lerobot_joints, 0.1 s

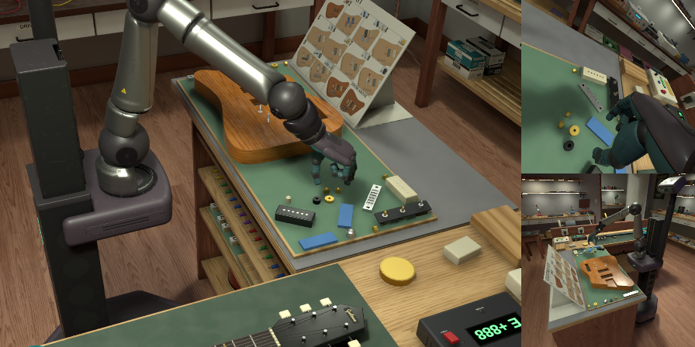R joints 8 14 -39 105 -141 -35 133, 458 -282 956, 0 1 -100, 92 -38 0, 33, tips 15 13 125, 15 78 126, 6 44 74, -10 40 66, -22 39 60. Torso joints 558. Base. Camera -184 -1321 1831, 33 74 -58, 92 -39 2
{"j1.pos": 7.9, "j2.pos": 13.9, "j3.pos": -38.7, "j4.pos": 104.8, "j5.pos": -141.0, "j6.pos": -34.7, "j7.pos": 132.7, "grip.pos": 34, "thumb_x.pos": 15.3, "thumb_y.pos": 12.9, "thumb_z.pos": 124.7, "index_x.pos": 15.4, "index_y.pos": 78.1, "index_z.pos": 125.6, "middle_x.pos": 6.0, "middle_y.pos": 43.8, "middle_z.pos": 74.4, "ring_x.pos": -9.8, "ring_y.pos": 40.2, "ring_z.pos": 66.3, "little_x.pos": -21.7, "little_y.pos": 39.0, "little_z.pos": 59.9, "t1.pos": 558.0, "forward.pos": 0.0, "left.pos": 0.0, "turn_left.pos": 0.0}

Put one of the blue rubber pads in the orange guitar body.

{"j1.pos": 11.0, "j2.pos": 22.0, "j3.pos": -39.5, "j4.pos": 102.1, "j5.pos": -135.5, "j6.pos": -29.7, "j7.pos": 135.2, "grip.pos": 29, "thumb_x.pos": 15.3, "thumb_y.pos": 14.9, "thumb_z.pos": 124.7, "index_x.pos": 15.4, "index_y.pos": 74.1, "index_z.pos": 125.6, "middle_x.pos": 5.9, "middle_y.pos": 43.7, "middle_z.pos": 74.9, "ring_x.pos": -9.8, "ring_y.pos": 40.4, "ring_z.pos": 66.5, "little_x.pos": -21.4, "little_y.pos": 39.3, "little_z.pos": 60.3, "t1.pos": 558.0, "forward.pos": -0.1, "left.pos": 0.0, "turn_left.pos": 0.0}
